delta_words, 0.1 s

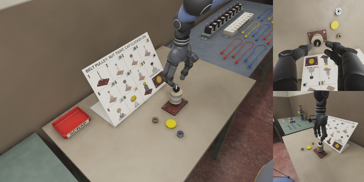R 143 566 684, -1 100 0, -83 -1 -56, 40, tips 0 -32 176, 15 31 178, -15 31 178. Base. Camera 743, -5 67 74, 100 7 0

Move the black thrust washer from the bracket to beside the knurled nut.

R right 4 down 28 away 6 cw 3 open 1t500500500i500500500m500500500 B500500500
